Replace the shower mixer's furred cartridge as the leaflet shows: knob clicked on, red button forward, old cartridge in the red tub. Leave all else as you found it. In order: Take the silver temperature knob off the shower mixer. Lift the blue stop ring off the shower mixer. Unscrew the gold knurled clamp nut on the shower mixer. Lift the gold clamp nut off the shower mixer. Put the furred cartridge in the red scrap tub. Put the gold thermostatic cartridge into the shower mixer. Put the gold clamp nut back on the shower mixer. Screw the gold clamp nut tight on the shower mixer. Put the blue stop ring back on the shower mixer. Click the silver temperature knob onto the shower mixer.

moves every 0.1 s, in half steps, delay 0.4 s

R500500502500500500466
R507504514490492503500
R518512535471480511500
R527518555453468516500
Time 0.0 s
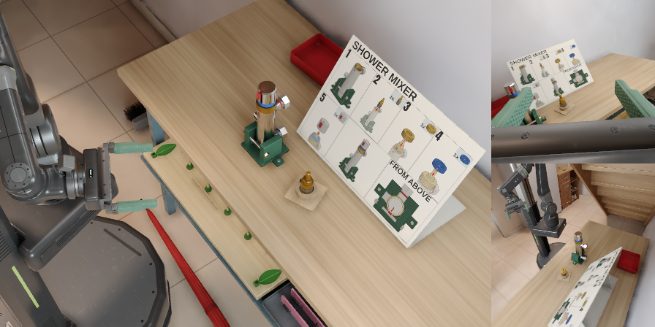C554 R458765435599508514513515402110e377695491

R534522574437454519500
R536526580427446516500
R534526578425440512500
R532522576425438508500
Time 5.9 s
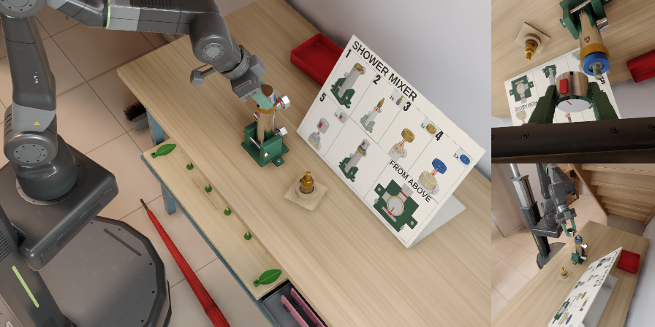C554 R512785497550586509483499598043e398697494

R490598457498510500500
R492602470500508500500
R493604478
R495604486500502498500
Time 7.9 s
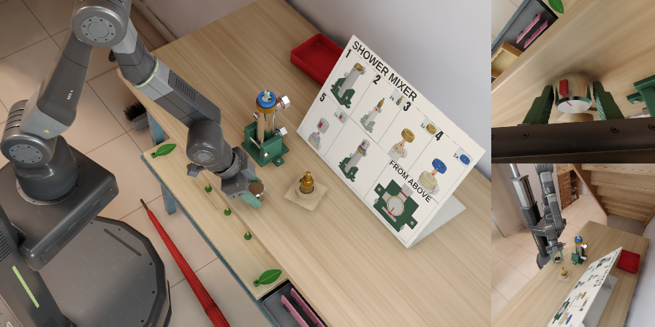C554 R509841473551586500500500600052e434711490

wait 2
R496476502500500500508
R494448504
R487420509500498500500
R481404515500496500500
R475396527500494502500
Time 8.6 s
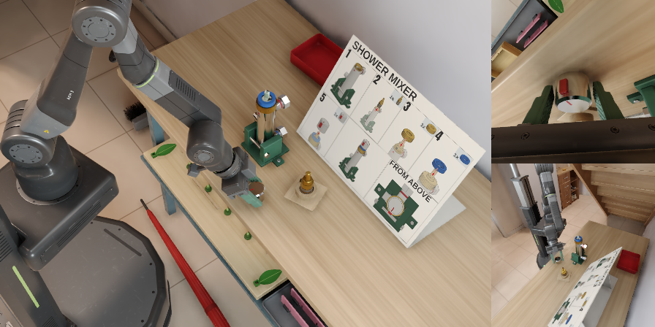C554 R509841473551586500500500600052e434711490

R470396536500492502500
R469398550500488502500
R473404561500486502500
R486412573500482502500
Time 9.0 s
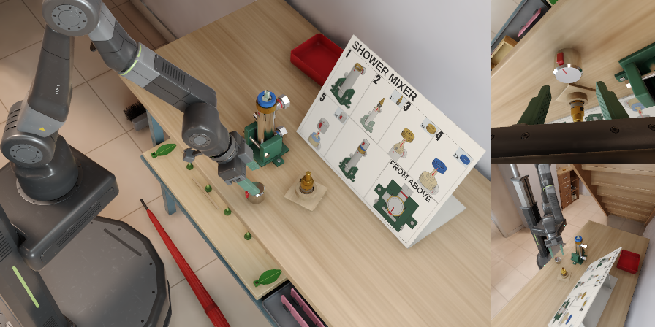C554 R506825475551586501499500600060e419703490

R504422584500480502500
R531442590500482502500
R556464587500484500500
R563498567500488500500
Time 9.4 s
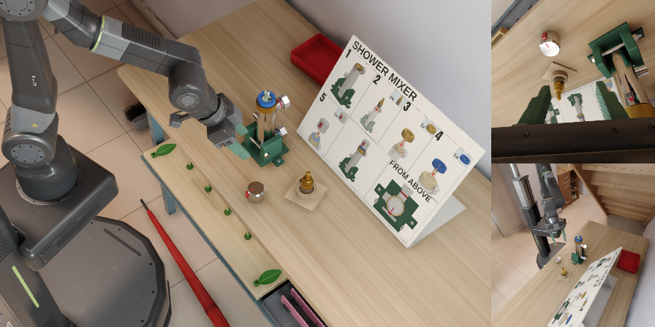C554 R500803485549587505491500600060e397696492

R556524545502492500500
R535530524502496500500
R514524509
R502512500
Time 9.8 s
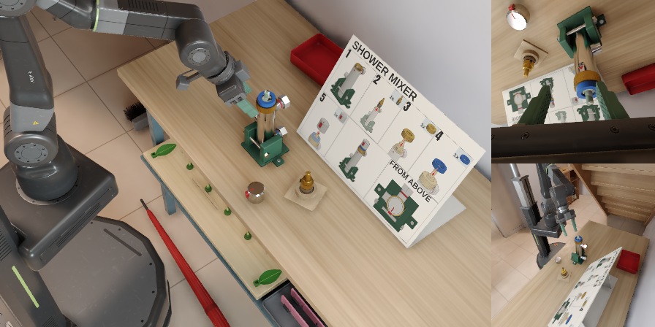C554 R506789504548587511477501597060e396696495

hold
hold
hold
R498498502500500500471
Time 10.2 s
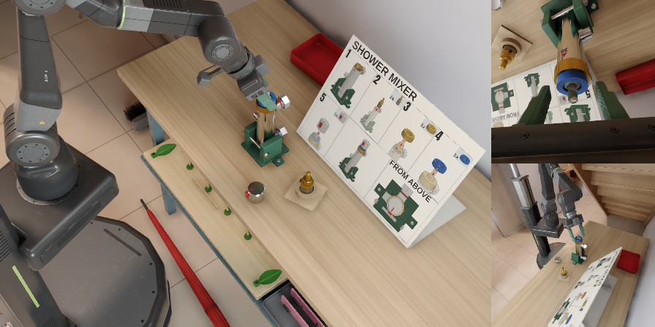C554 R515795510547588513474500597060e406699498

hold
hold
hold
hold
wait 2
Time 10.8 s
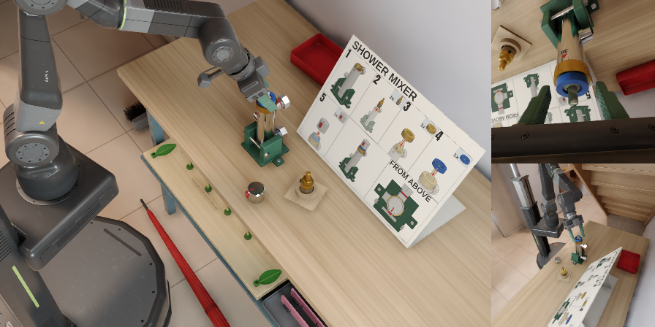C554 R515795510547587513474500597060e406699498

hold
R498486500
R498472500
R498458500
R494450502
R470456506500496500500
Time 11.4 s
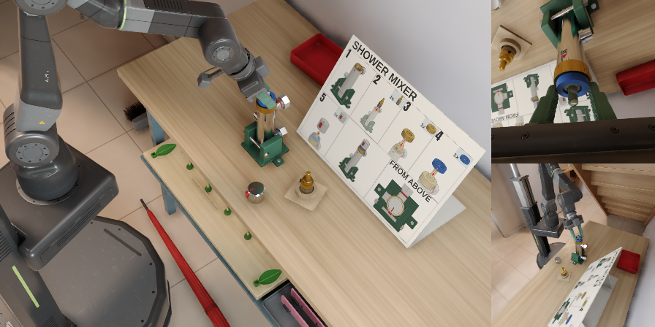C554 R515795510547587513474500597040e406699498

R443474515500494500500
R423518522500492500500
R413562523500488500500
R417586524500488500500
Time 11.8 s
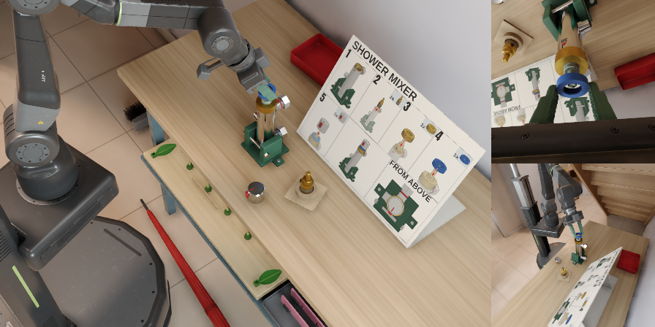C554 R514787510547588513474500597040e403698497

R425596520500490500500
R437604519500490500500
R447610515500492500500
R459616512500494502500
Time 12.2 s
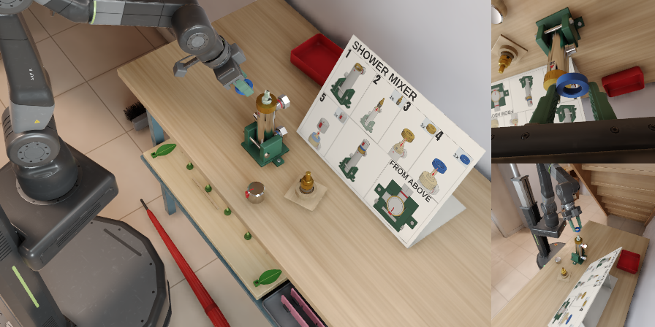C554 R499791515546587516468500595040e391696495

R472616509500494500500
R482606505500496500500
R490590501
R494558500
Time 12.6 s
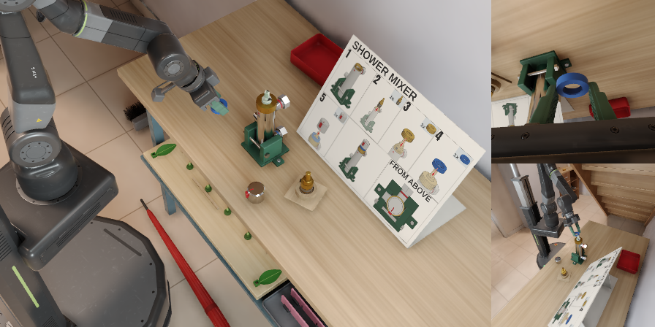C554 R485814519545587519461500592040e395696498

R496530500
R498510500
hold
hold
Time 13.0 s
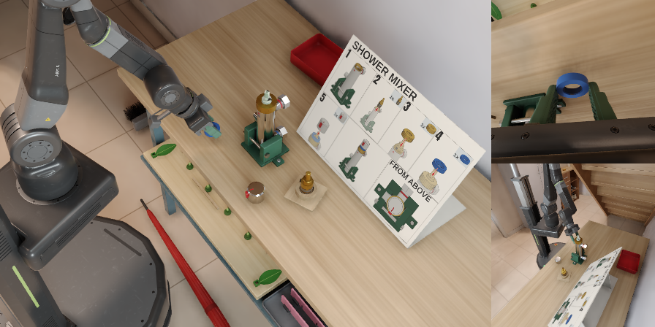C554 R481838520544588520458500591040e415703508

R500500500500500500510
hold
hold
hold
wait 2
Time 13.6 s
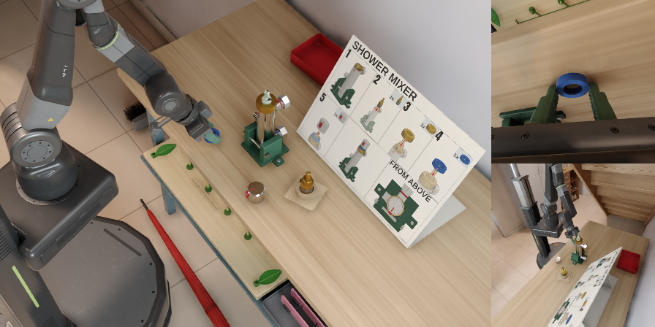C554 R480842520544588520458500591040e419705509

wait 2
R498478494502508502512
R499458486506520506500
R501446472513540513500
R504444458519558519500
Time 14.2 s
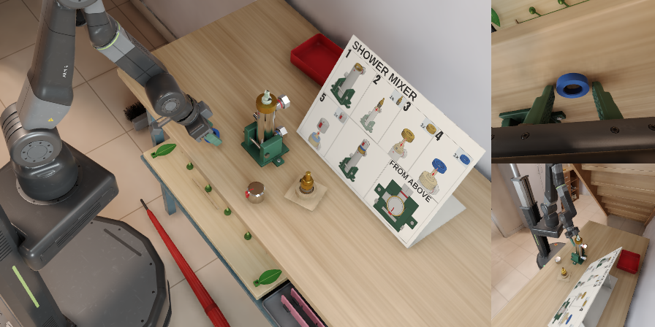C554 R480842520544588520458500591050e419705510

R506444452521570521500
R509448450521574523500
R513452451519576521500
R514454453519576521500
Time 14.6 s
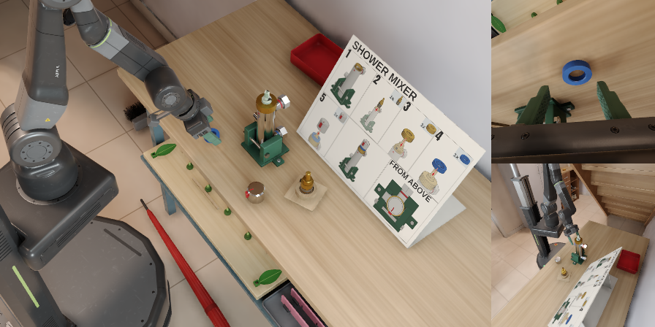C554 R481834516542589518474493596062e411701505

R518454459517576519500
R522454461517578519500
R524454465515578519500
R530452472513578519500
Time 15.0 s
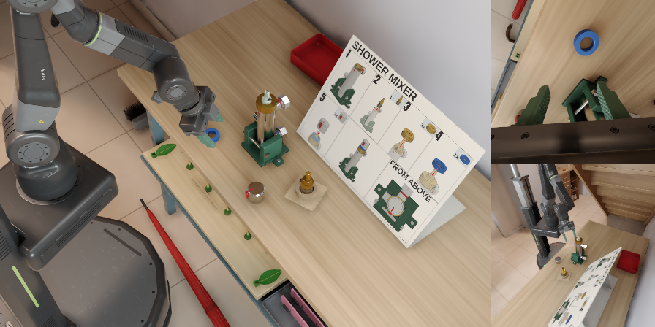C554 R483822505535593511532477592062e402698498

R535452482513578517500
R540450492511578517500
R548452506509578518500
R555454523507578518500
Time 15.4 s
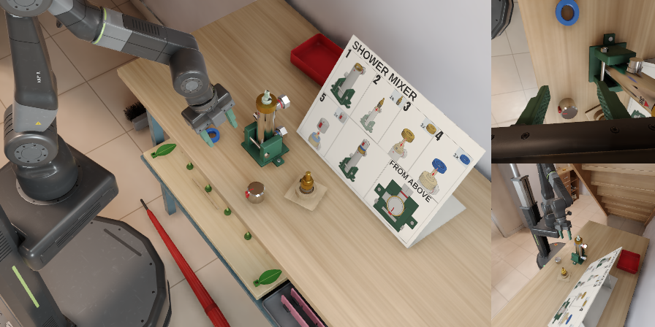C554 R488812496525597505581476554062e401697495

R562462545505578518500
R563472559503576516500
R553498561501556512500
R537520554500532508500
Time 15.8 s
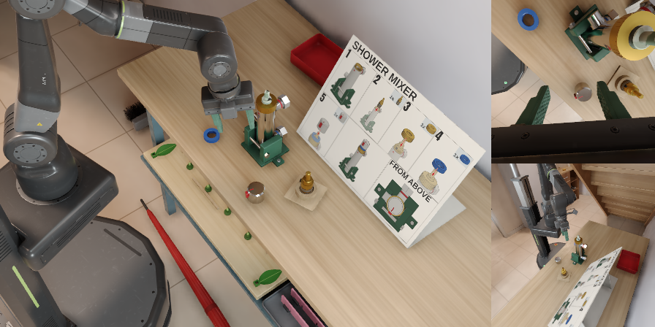C554 R497801494513599502599487496062e408699496

R518528531
R504524508500504500500
R496512500
R496502500
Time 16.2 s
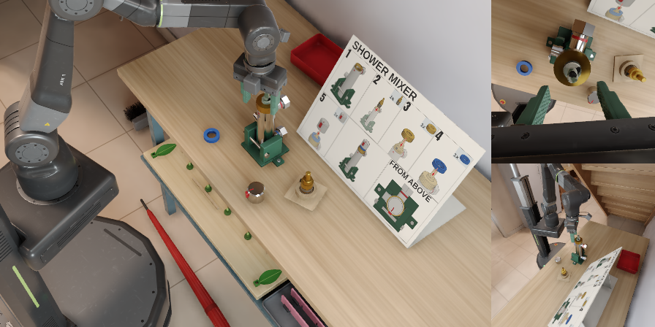C554 R511796506501600500584499446062e423705501

hold
hold
R498498500500500500475
hold
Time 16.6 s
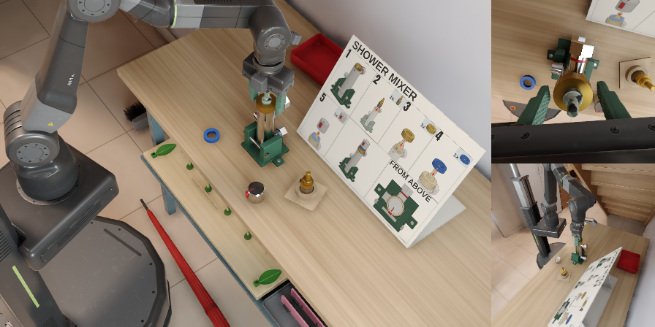C554 R513801510499600500580500440062e428708504

hold
hold
hold
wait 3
R496498500500450498500
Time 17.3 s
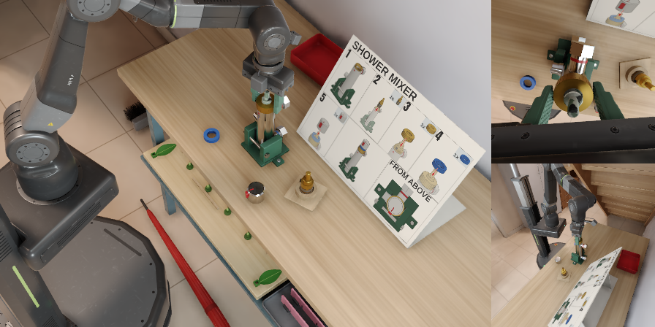C554 R513801510500600500580500440048e428708504

R496498500500400498500
R498498498500384500500
R498498498500384500500
R498498498500384500500
R498498500500384500500
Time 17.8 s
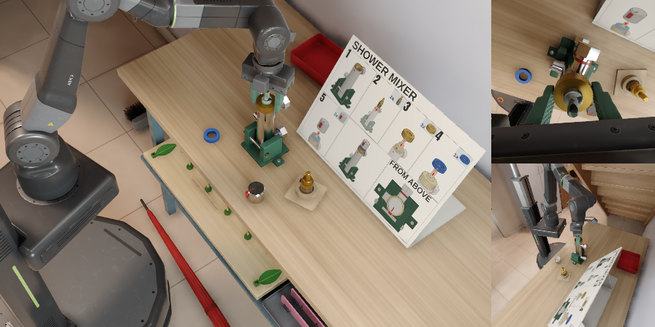C554 R513801510500600500593500463048e427708504

R498498500500384500500
R498498500500382500500
R500498500500382500500
R500498500500384500500
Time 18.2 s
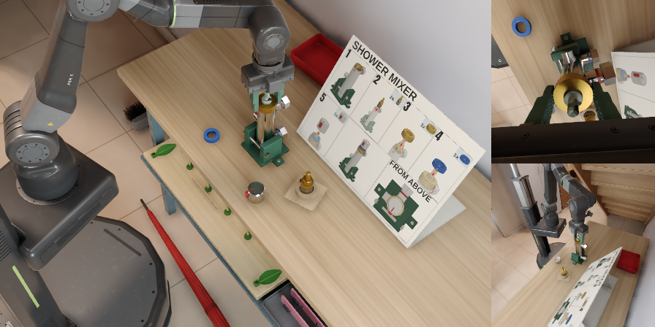C554 R513801510500600500587500550048e427708504

R500498500500384500500
R500498500502384500500
R500498500502384500500
R500498502502384498500
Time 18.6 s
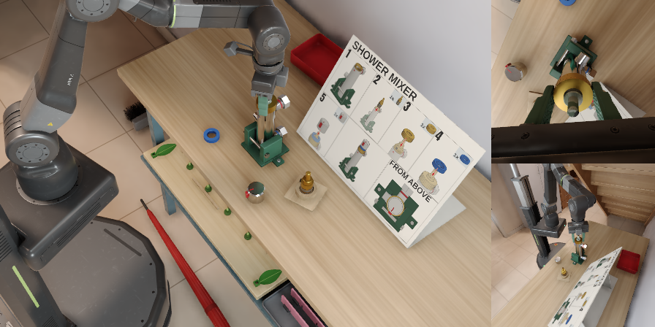C554 R513801510500600500515500599048e427708504

R500498502502384500500
R500498502502384500500
R498498502502382500500
R498498502500382500500
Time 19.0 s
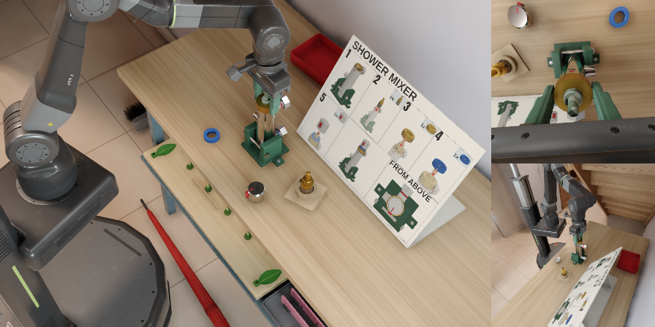C554 R513801510500600499432500573048e427708504

R498498502500384500500
R498498502500384500500
R498498502500384500500
R496498502500392500500
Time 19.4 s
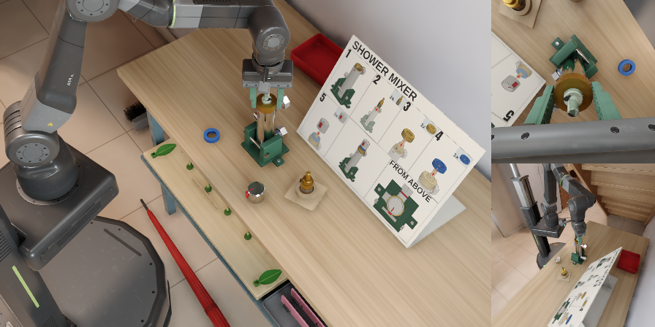C554 R513801510500600500400500492048e427708504

R496498502500434500500
R496498502500478500500
hold
hold
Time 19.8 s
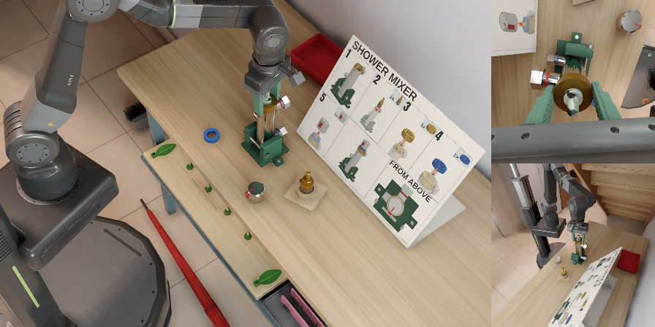C554 R513801510500600500443500418048e427708504

R496498502500500500510
R496498502500500500509
hold
hold
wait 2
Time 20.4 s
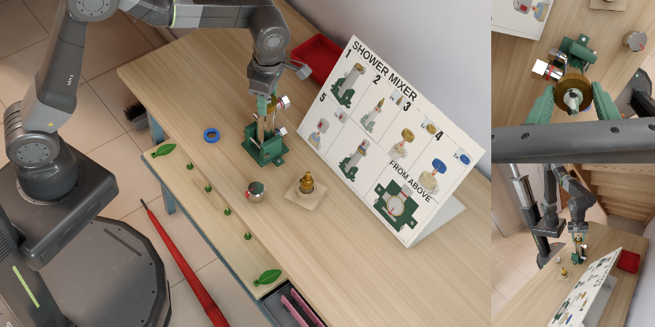C554 R513801510500600500461500408048e427708504

hold
hold
hold
R498498498500550500500
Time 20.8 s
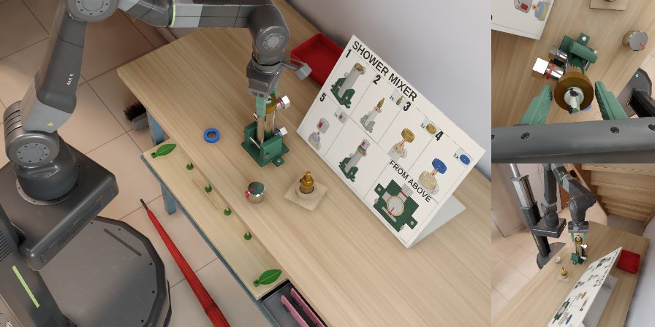C554 R513801510500600500461500408057e427708504

R498498500500600500500
R498498500500616500500
R498498500500616500500
R496500500500616500500
R496500500500616500500
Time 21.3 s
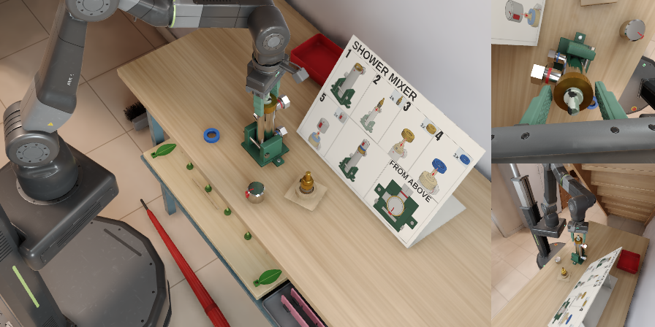C554 R513801510500600500438500422057e427708504

R498498500500616500500
R498498500500616500500
R498498500500616500500
R498498500500616500500
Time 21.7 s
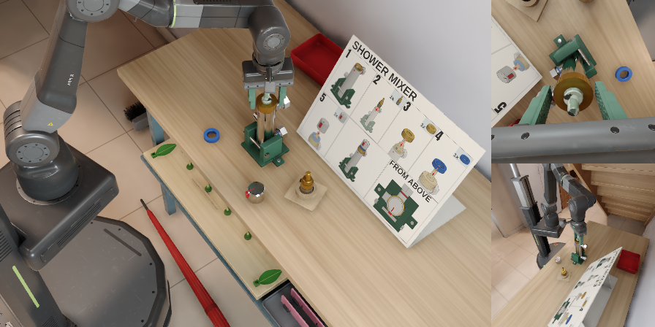C554 R513801510500600500400500500057e427708504

R498498500500616500500
R496498500500616500500
R496498500500616500500
R498498500500616498500
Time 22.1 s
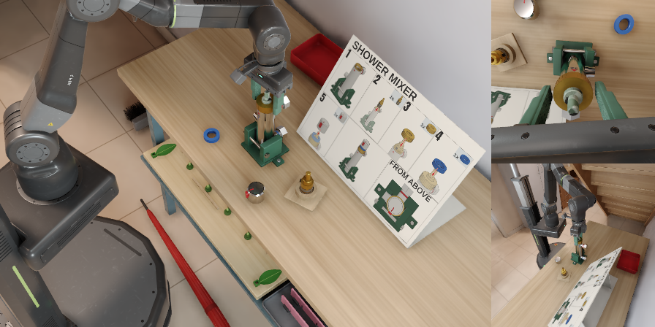C554 R513801510500600500438500578057e427708504

R498498500500616498500
R496498500500616500500
R496498500500618500500
R498498500500618500500
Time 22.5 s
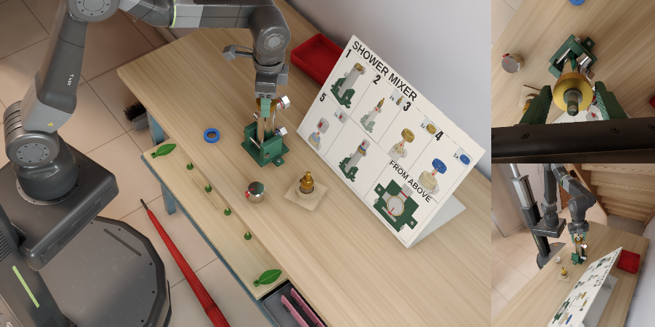C554 R513801510500600500522500598057e427708504

R498498500502616500500
R498498500500616500500
R498498500500616500500
R498498500500608498500
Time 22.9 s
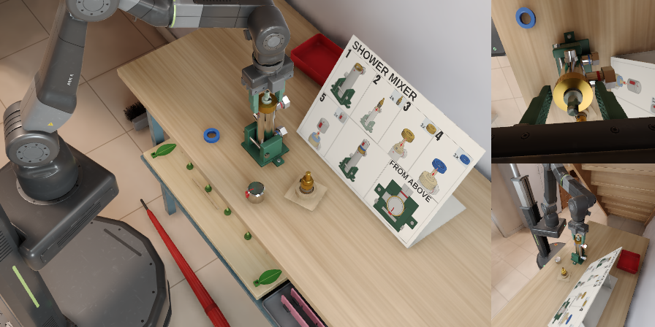C554 R513801510500600500590500543057e427708504

R496498500500566498500
R496498500500522500500
hold
hold
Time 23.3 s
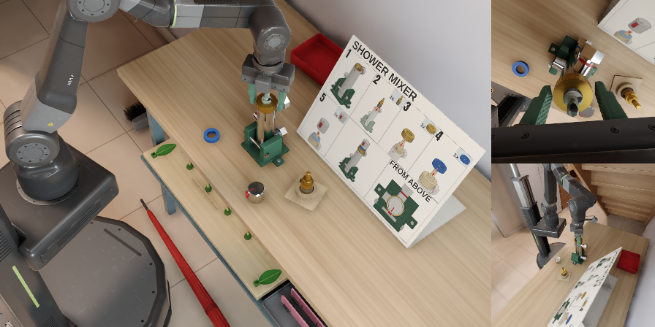C554 R513801510500600500590500457057e427708504

R498498500500500500481
hold
hold
hold
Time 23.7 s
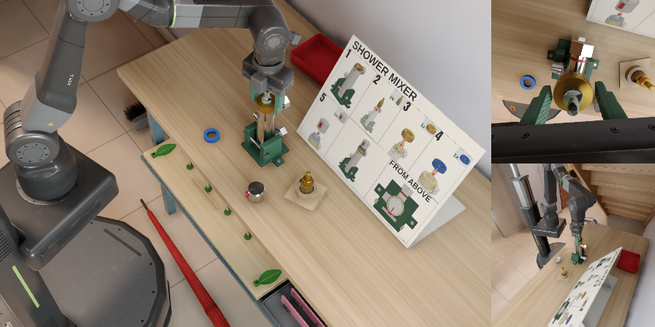C554 R513801510500600500580500440057e427708504

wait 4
R498498500500450498500
R498498500500400498500
R498498500500384498500
R498498500500384498500
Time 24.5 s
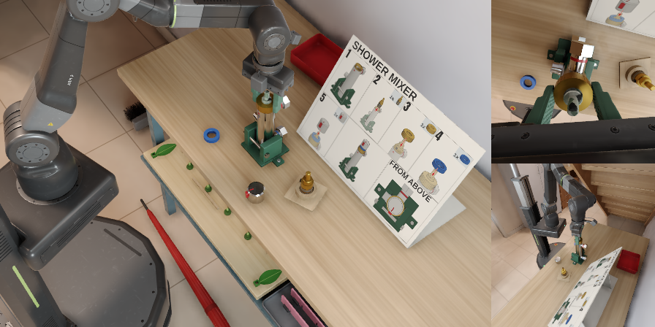C554 R513801510499600500580500440048e427708504

R498498500500384498500
R498498500500384498500
R498498500500382498500
R498498500500382500500
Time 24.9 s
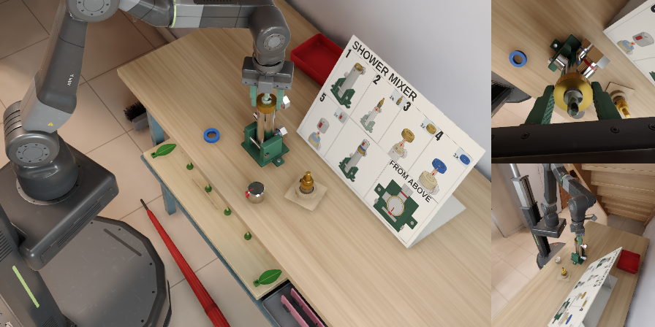C554 R513801510500600500600500496048e427708504

R498498500500384500500
R498498500500384500500
R498498500502384500500
R498498500502384500500
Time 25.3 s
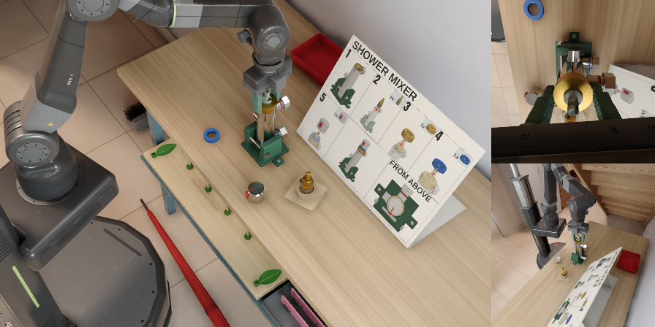C554 R513801510500600500565500576048e427708504

R498498500500384500500
R498498500500384500500
R498498500502384500500
R498498500500384500500
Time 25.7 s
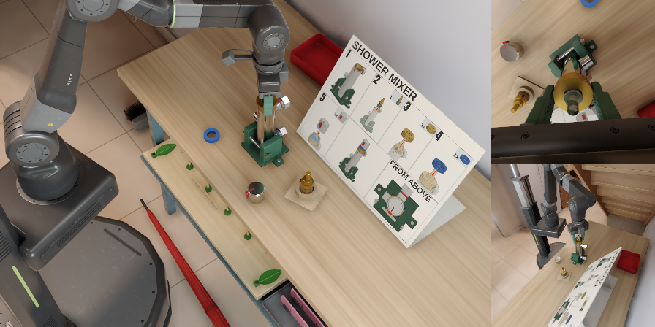C554 R513801510500600500481500598048e427708504

R498498502500382500500
R498498502500382500500
R498498502500384500500
R498498500500384500500
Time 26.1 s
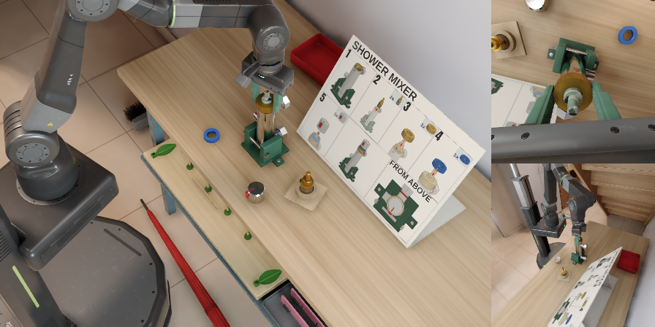C554 R513801510500600500412500547048e427708504

R498498500500384500500
R498498500500392500500
R498498500500434500500
R498498500500478500500
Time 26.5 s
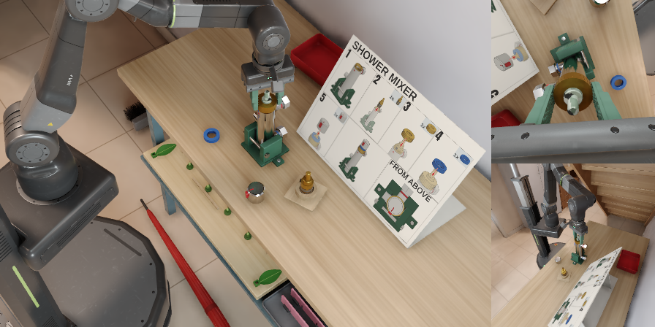C554 R513800510500600500408500460048e427708504

R498498500500496500500
hold
R498498500500500500510
hold
